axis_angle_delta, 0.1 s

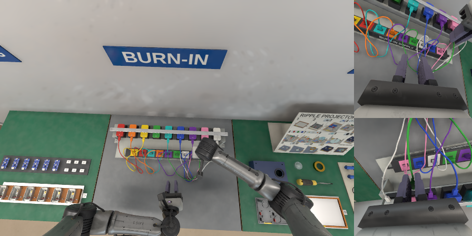R 321 -119 156, 0 0 -100, 5 100 0, 11. L 184 22 160, 88 -4 -48, 4 -99 16, 26. Base. Head 0 69. Camera 216 0 942, 36 0 -93, 0 -100 0

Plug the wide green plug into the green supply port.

right position: 0.2 5.1 0.3; rotation: -0.09 -0.99 0.14 0.2; gripper: 0.0
left position: 0.3 2.4 1.4; rotation: -0.81 0.22 0.54 17.4; gripper: 3.8
